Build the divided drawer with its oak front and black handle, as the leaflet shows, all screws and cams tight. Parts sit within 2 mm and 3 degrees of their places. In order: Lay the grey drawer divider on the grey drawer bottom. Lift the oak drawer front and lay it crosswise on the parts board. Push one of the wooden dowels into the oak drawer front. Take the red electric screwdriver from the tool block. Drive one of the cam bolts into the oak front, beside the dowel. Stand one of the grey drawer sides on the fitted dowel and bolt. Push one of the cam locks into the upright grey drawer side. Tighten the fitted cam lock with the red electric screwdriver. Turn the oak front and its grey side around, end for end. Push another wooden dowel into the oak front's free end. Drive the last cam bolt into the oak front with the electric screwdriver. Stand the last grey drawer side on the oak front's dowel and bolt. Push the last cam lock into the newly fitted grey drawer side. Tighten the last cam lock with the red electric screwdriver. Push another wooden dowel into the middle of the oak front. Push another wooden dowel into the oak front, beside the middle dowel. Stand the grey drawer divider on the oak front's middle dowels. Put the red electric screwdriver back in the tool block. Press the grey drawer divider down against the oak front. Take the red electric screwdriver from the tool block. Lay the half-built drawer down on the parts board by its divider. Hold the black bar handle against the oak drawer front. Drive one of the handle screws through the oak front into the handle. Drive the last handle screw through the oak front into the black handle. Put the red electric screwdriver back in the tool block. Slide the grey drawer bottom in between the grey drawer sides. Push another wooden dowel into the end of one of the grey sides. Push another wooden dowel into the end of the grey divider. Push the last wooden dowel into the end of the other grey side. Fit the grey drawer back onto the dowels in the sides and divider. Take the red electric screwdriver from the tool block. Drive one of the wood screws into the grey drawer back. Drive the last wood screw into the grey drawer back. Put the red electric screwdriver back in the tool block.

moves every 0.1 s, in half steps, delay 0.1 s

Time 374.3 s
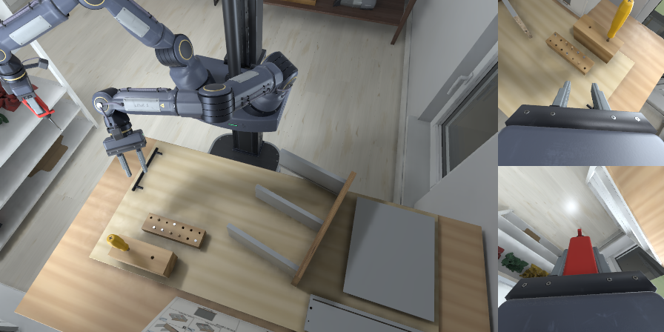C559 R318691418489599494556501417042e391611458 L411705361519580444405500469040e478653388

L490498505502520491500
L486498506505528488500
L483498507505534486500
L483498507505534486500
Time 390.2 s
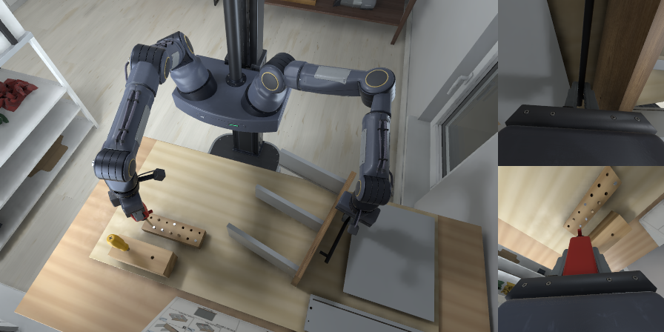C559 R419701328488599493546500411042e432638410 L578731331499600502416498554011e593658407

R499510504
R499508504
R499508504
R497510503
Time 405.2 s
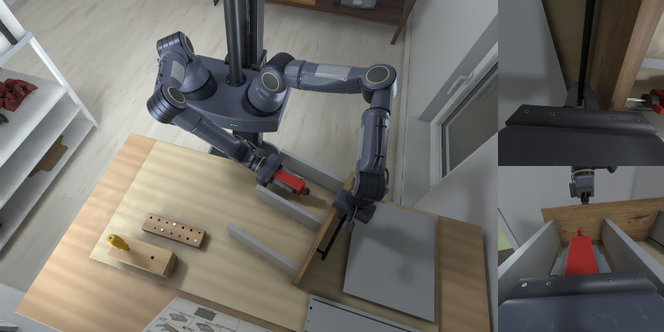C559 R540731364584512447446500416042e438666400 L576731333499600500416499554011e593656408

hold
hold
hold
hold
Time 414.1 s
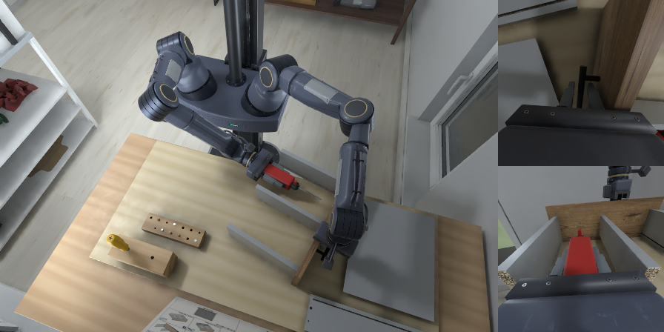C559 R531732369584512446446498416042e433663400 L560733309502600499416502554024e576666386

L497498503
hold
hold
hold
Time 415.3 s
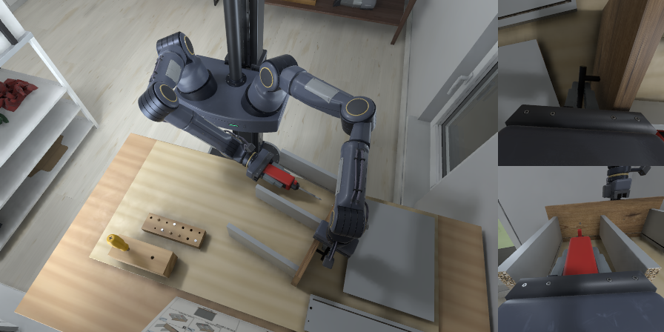C559 R531732369584512446446498416042e433663400 L560733309501600497416502554011e577665387

hold
hold
R483482507495494506500
R469464510489486512500
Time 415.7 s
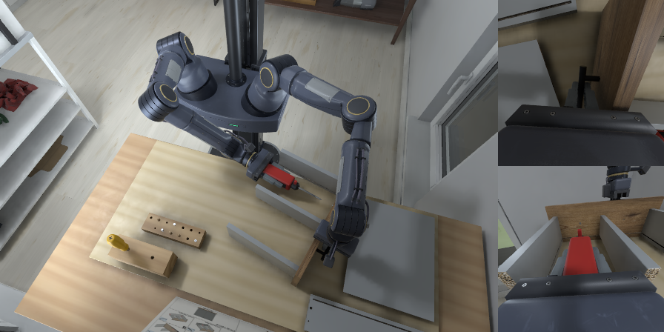C559 R531732369584512446446498416042e433663400 L560733309500600497416502554011e578665387

R452448506485480516500
R444446503483476519500
R437446495480476522500
R434448490480476522500 L499494504500500500500
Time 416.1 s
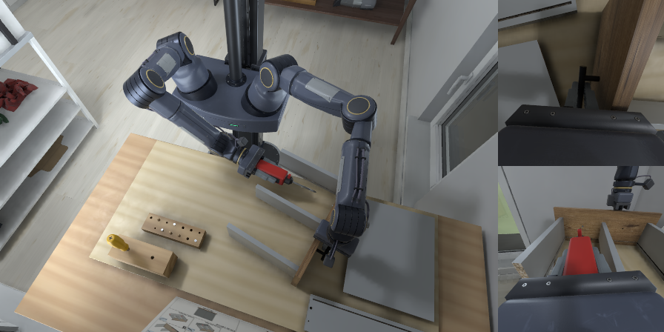C559 R523723370588518456458485410042e423651404 L560733309500600496416502554011e578665387

R432454483480476522500
R428458476480476522500
R425460470480476525500
R424462468480478525500
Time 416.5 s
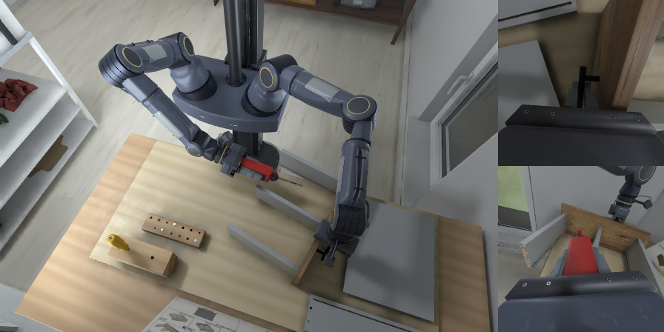C559 R509714367591528469478467408042e411639412 L560733309500600496416502554011e578665387

R426466466480478525500
R426468466482478527500
R426472466483478528500
R426474466485478529500
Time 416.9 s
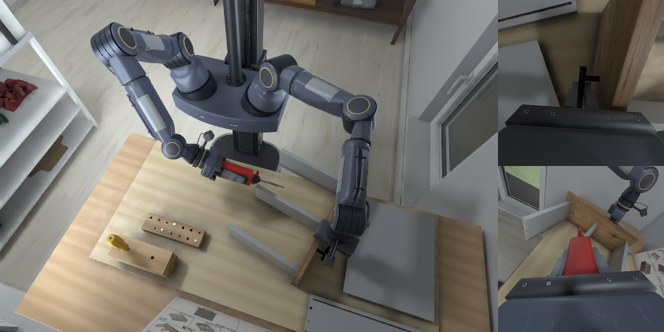C559 R493707360588542479500453412042e410629420 L560732309500600496416502554011e578665387

R427478465485478529500
R430480464486478531500
R431482466486478531500
R433484467488478529500
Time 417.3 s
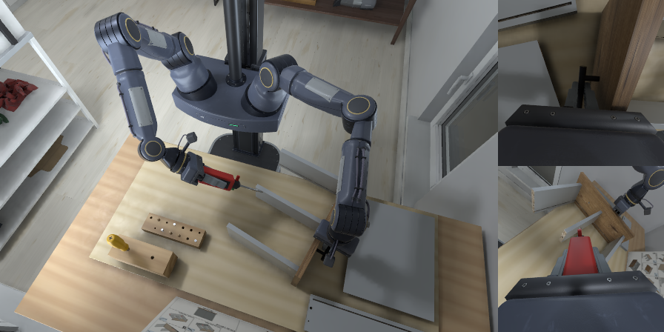C559 R478703352580558487525448418042e414624423 L560732309500600496416502554011e578665387

R434486468488480529500
R437488468489480530500
R439488470488480532500
R439488470488480532500
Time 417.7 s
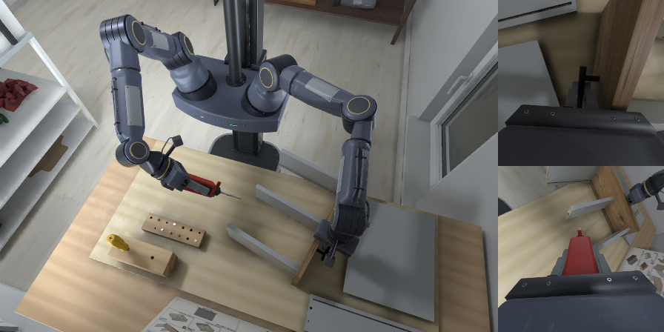C559 R465701346567574493548450428042e417625421 L560732309500600496416502554011e578665387

R440490471488480532500
R440490471489482530500
R442486472489482530500
R442486472488482532500
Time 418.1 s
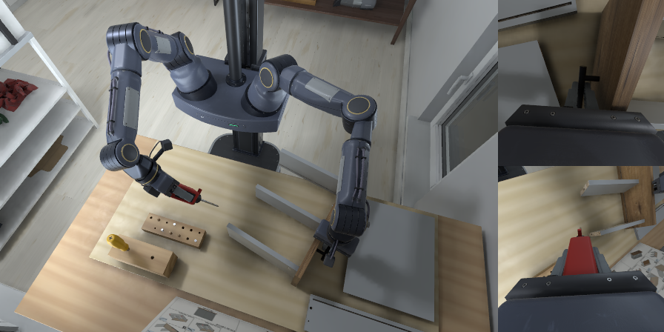C559 R452699339549587495568458440042e421628418 L560732309500600496416502554011e578665388

R443486474489482533500
R448486475491482532500
R448484475489482533500
R449482476489482533500
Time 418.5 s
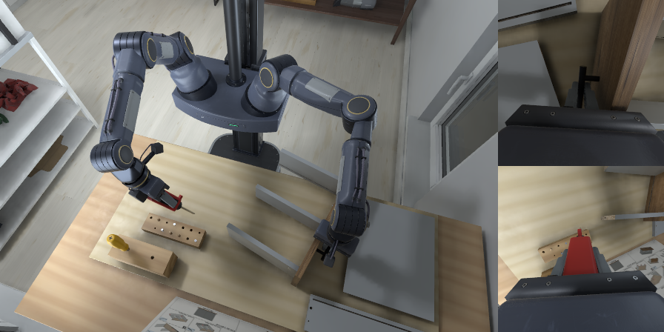C559 R440697333528596494583473452042e424631415 L560732309500600496416502554011e578665388

R453482477491482532500
R458482478491484532500
R464490484492486527500
R472502489493488520500
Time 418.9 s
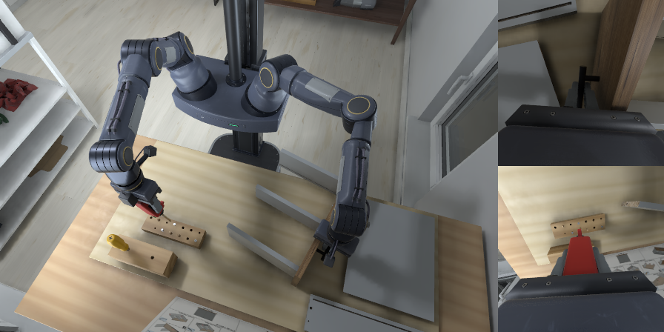C559 R430694327506599490593491465042e428635412 L560732309500600496416502554011e578665388

R483520495495492512500
R492532500498498506500
R497522503
R499506504
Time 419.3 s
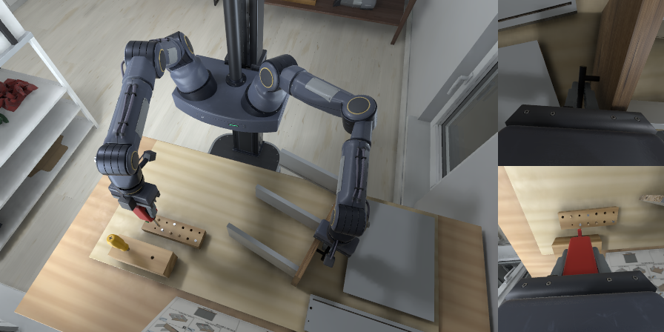C559 R427697325496599487596500470042e430635412 L560732309500600496416502554011e578665388

hold
hold
hold
hold
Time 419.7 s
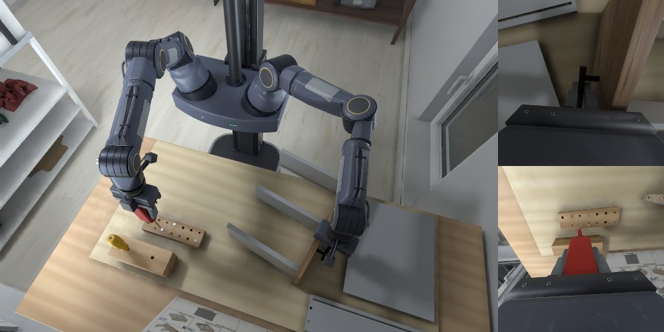C559 R427699325496599487595500470042e430635412 L560732309500600496416502554011e578665388

hold
hold
hold
hold
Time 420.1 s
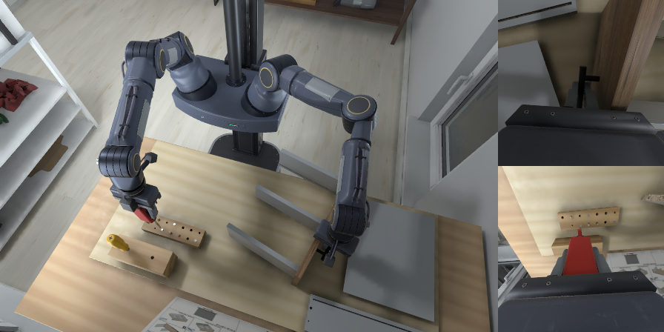C559 R427699325496599487595500470042e430635412 L560732309500600496416502554011e578665388

hold
hold
hold
R499504504
R499514504
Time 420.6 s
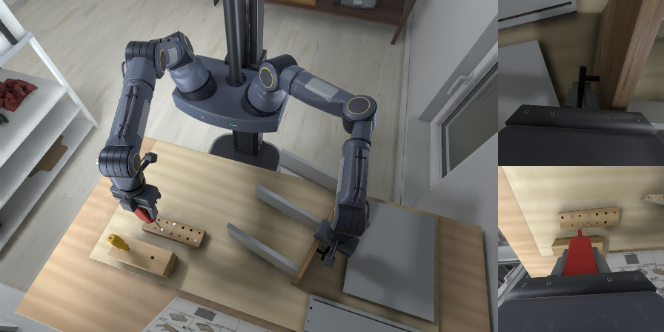C559 R427699325496599487595500470042e430635412 L560732309500600496416502554011e578665387

R499518504
R497516503
R497510503
R499508504
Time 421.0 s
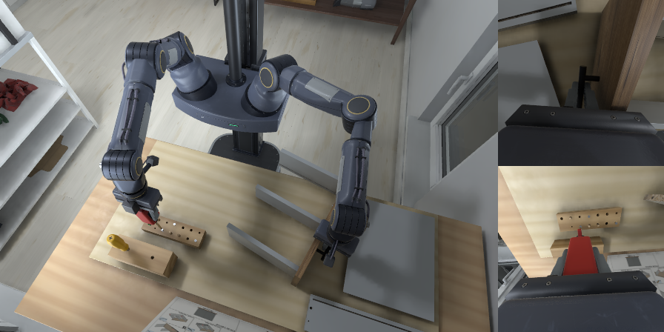C559 R426703325496599487595500470042e430636412 L560732309500600496416502554011e578665387

R499506504
R499508504
hold
hold
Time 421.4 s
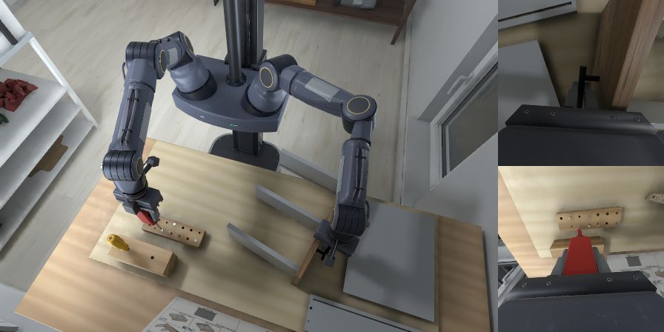C559 R427703325496599486595500470042e430636412 L560732309500600496416502554011e578665387

R499504504
R499494504
R499484504
R499472504
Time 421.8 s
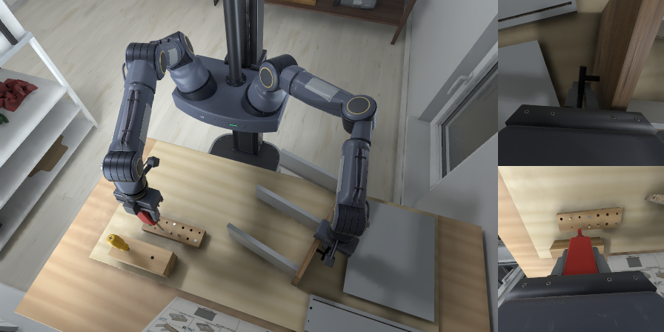C559 R427704325496599488595500470042e430636411 L560732309500600496416502554011e578665387

R499460504
R499458504
R499470504
hold
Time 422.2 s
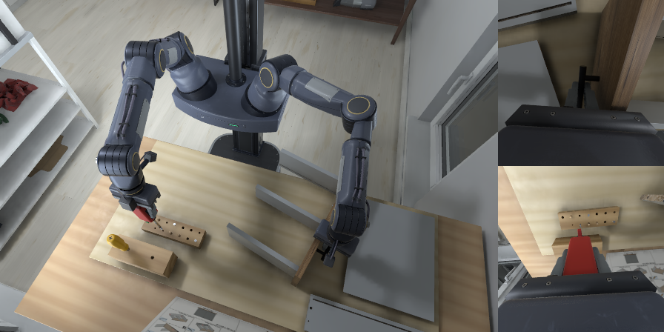C559 R427697325496599487595500470042e430635412 L560732309500600496416502554011e578665387

hold
hold
hold
hold
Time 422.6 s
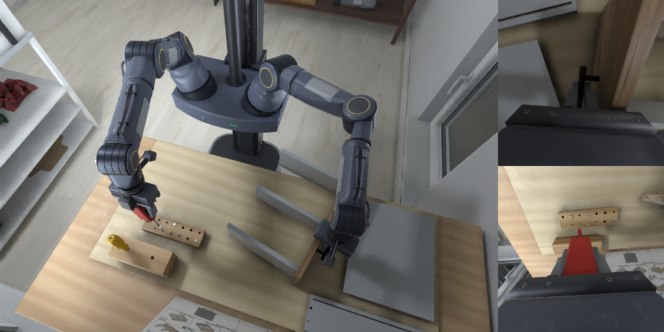C559 R427696325496599487595500470042e430635412 L560732309500600496416502554011e578665387

hold
R500478506500500497500
R505462507502504494500
R514466515505510486500
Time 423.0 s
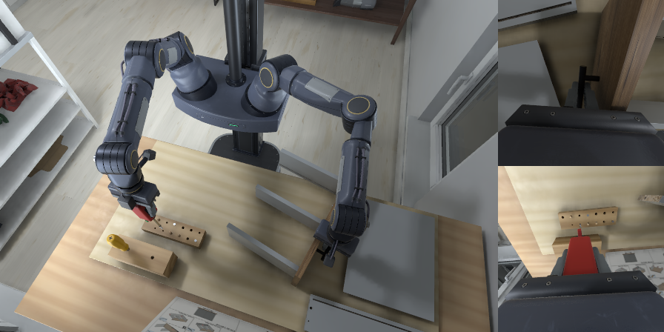C559 R427694326497599488595499470042e430635412 L560732309500600496416502554011e578665387

R524488521508516475500
R530500524511520470500
R533508524511520470500
R537514522511520470500
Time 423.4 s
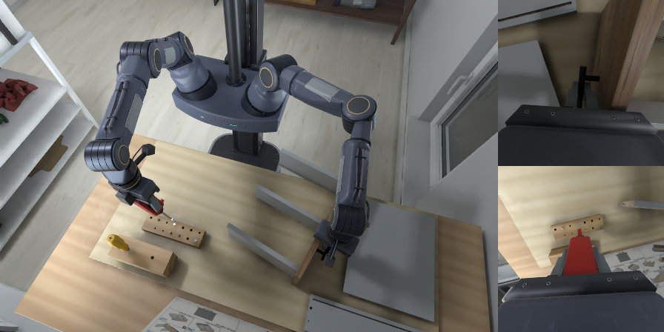C559 R432692329513599493590485458042e427636412 L560732309500600496416502554011e578665387

R540516522511520470500e490502499
R540520522512520468500
R541520520511520470500
R541524520511522470500
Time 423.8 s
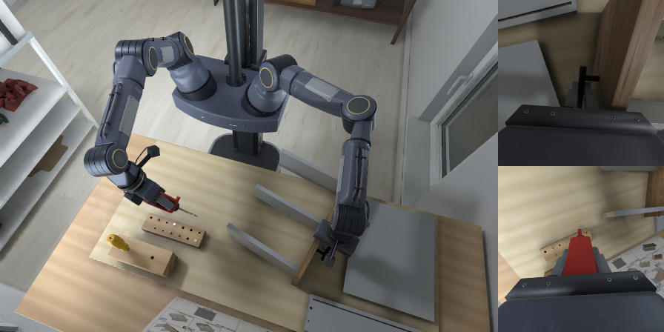C559 R441697332534594497578470444042e424635413 L560732309500600496416502554011e578665387

R544526520512522471500
R544526520512522471500
R545526519511522470500
R545526519511522470500
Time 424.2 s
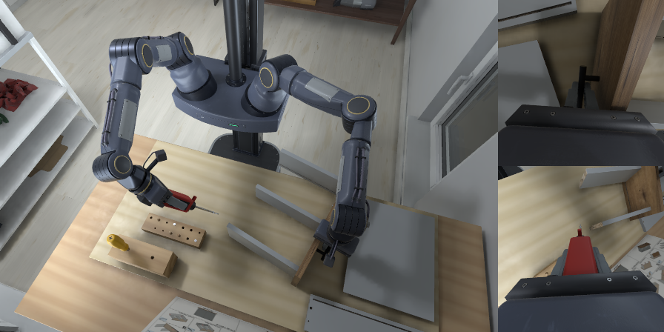C559 R451703335553585498560461430042e421634413 L560732309500600496416502554011e578665387

R545526519512522471500
R548526518512522471500
R546526517511522470500
R546526517511522470500
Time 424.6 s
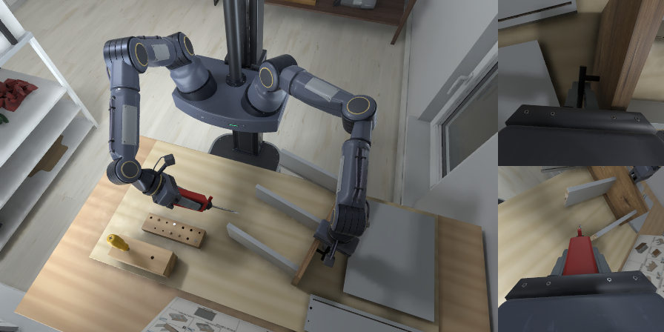C559 R461709338569572494539456419042e417634414 L560732309500600496416502554011e578665387

R546524517512522471500
R549526517512524471500
R549524514511524472500
R549524514511522472500
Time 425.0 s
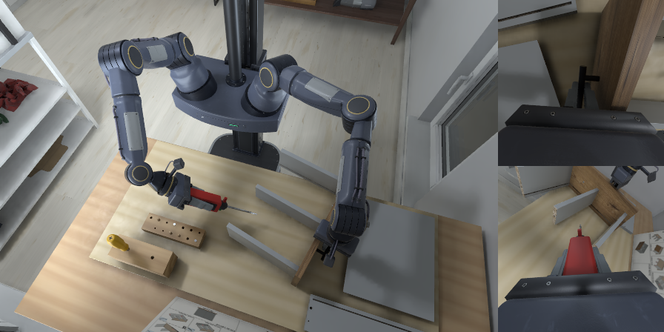C559 R471715341581557486515458411042e413637413 L560732309500600496416502554011e578665387

R549522511512522471500
R549524511514524472500
R550524510514524472500
R550522507513524474500e488544481
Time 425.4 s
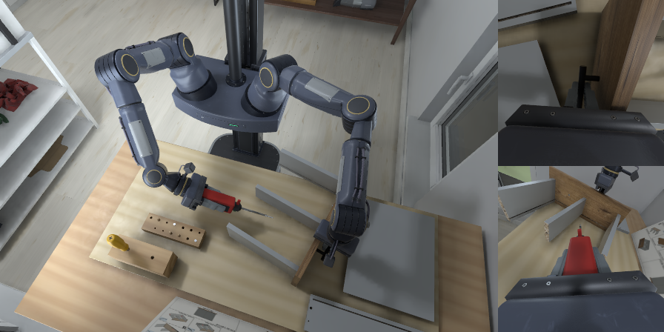C559 R482721342588542476491465407042e408643411 L560732309500600496416502554011e578665387

R548522503513524474500
R548522500513524474500
R547522496514524472500
R548520494514526472500
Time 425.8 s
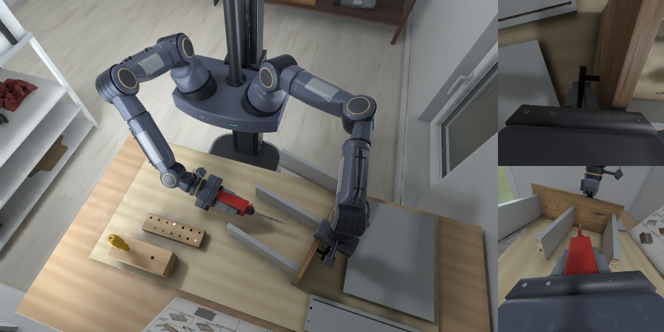C559 R493726341589528464469478407042e405653407 L560732309500600496416502554011e578665387

R545516492513524474500
R546516490511524475500
R542514486511522478500
R539508486509516484500
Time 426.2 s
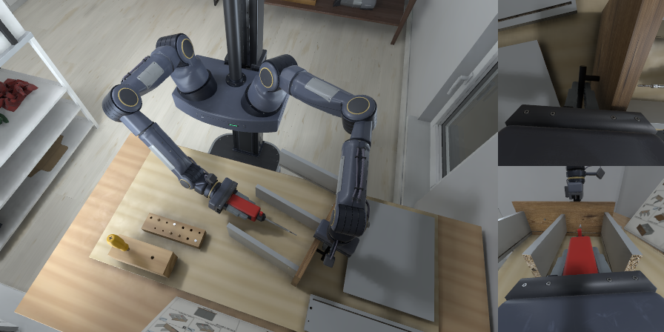C559 R502730339585516450451494413042e403668403 L560732309500600496416502554011e578665387

R535500485504508490500
R533498484
R529496486
R518494492
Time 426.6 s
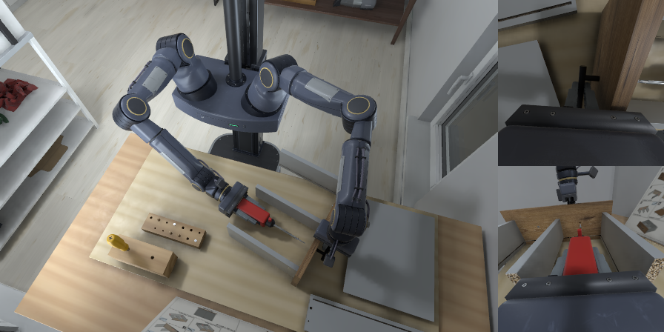C559 R510732335584512446446500416042e408676401 L560732309500600496416502554011e578665387

hold
R499496501
hold
hold
